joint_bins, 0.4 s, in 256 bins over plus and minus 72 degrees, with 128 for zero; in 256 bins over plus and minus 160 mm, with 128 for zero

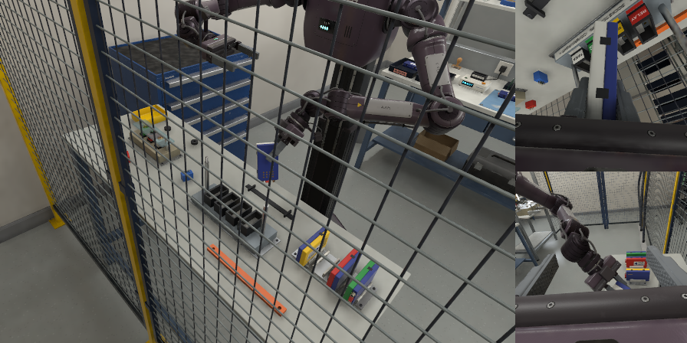R joints 41 63 -40 103 -50 53 -132, 457 -117 1286, -9 99 -12, 99 9 -4, 110. L joints 33 41 -69 114 -16 -59 47, 486 36 1036, 64 -22 -73, 62 71 33, 28. Torso joints 929. Base. Camera 1207 508 1651, -64 -45 -62, -63 77 9

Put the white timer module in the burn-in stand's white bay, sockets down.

128 128 128 128 128 128 128 255 127 111 125 119 147 114 139 36 128 128 128 128
